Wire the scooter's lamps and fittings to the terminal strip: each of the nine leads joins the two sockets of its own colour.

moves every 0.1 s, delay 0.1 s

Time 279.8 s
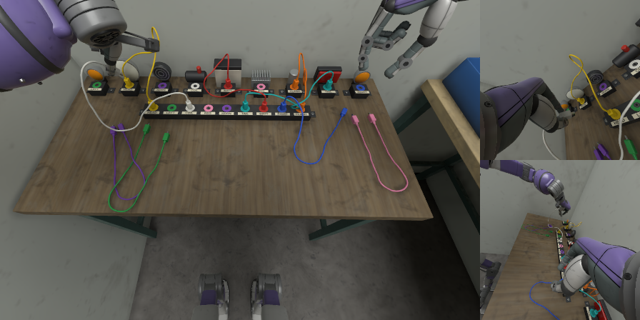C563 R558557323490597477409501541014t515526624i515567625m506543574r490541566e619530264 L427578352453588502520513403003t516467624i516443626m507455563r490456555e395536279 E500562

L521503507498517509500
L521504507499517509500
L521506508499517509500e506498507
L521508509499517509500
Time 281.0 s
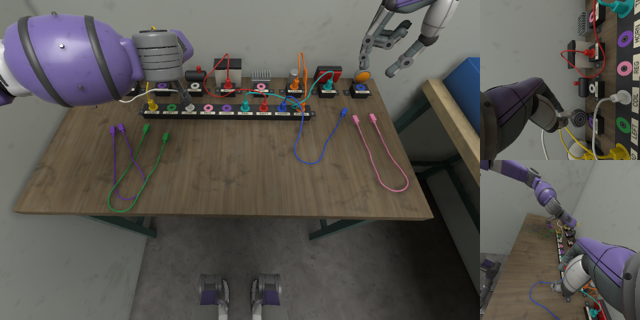C563 R558556323491597477409501541014t515526624i515567625m506543574r490541566e619529264 L455589367438564545444504417003t516466624i516442626m507455563r490456555e407541290 E500562

L525534524503514507500t502484495i503515495
L518533519501509503500t502482494i503517494
L510529512t501481493i502520492
L503516505t502482493
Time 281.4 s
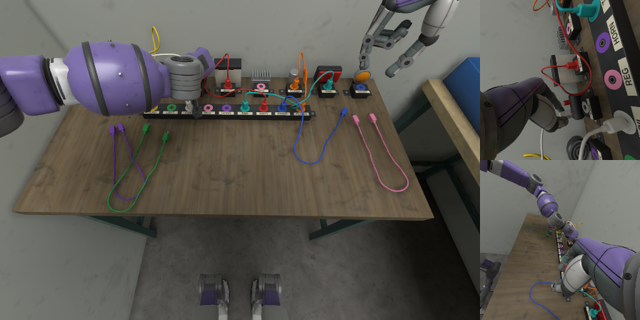C563 R558556323491597477409501541014t515526624i515567625m506543574r490541566e619529263 L465602377442556558429500430002t517465624i517442626m507455563r490456555e416547294 E500562

L501505501t502485494i503517493
L500500500501500500500t501491497i502511496
L500500500t500493498i501509497
Lt499492498i501510497
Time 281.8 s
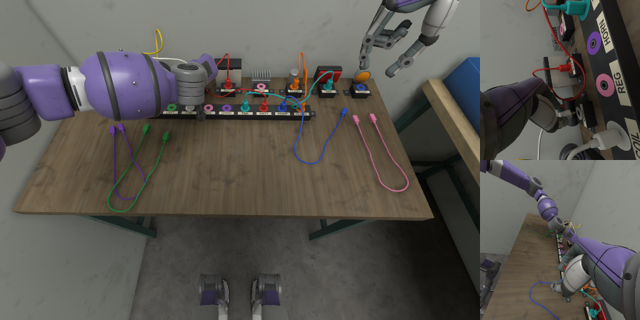C563 R558556323490597477409501541014t515526624i515567625m506543574r490541566e619529264 L466607378442556559429500430002t517466624i516443626m507455563r490456555e419549294 E500562

hold
hold
hold
hold
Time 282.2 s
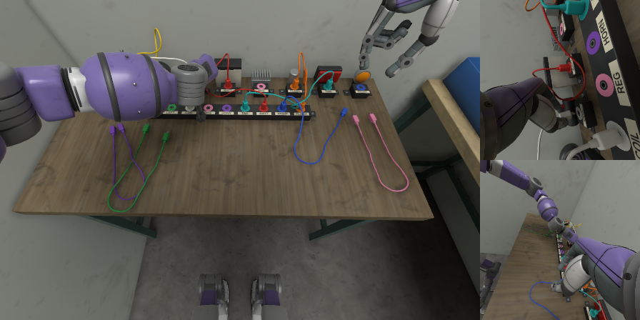C563 R558556323490597477409501541014t515526624i515567625m506543574r490541566e619529264 L466607378442556559429500430003t516467624i516443626m507455563r490456555e419549294 E500562

L500503500502500504500
L499506499504500507500
L500508499503500506500
L499506500501500502500
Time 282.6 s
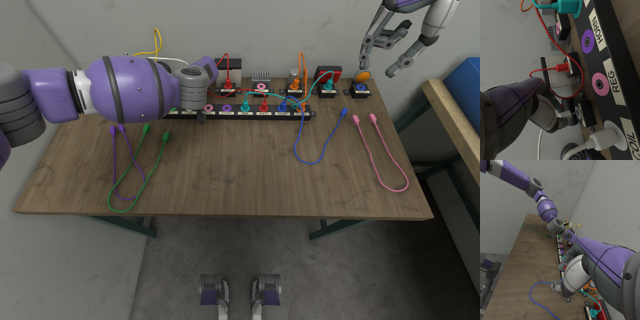C563 R558556323490597477409501541014t515526624i515567625m506543574r490541566e619529264 L465608378439551561429499430003t516467624i516443626m507455563r490456555e420551294 E500562

L499505500501500498500e500500499
L498504499501500495500
L498503499500500496500
L499503499t501489497i502511496
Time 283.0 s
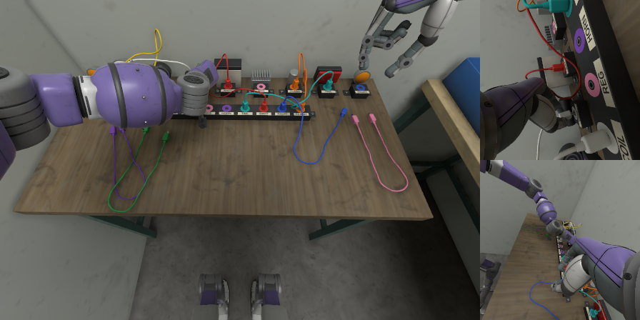C563 R558556323490597477409501541014t515526624i515567625m506543574r490541566e619529264 L465610378440551562429501430003t515467624i516443626m507455563r490456555e420552294 E500562

Lt501487496i502513495
Lt501486496i503515494
Lt501484495i503517493
Lt502482494i504519492
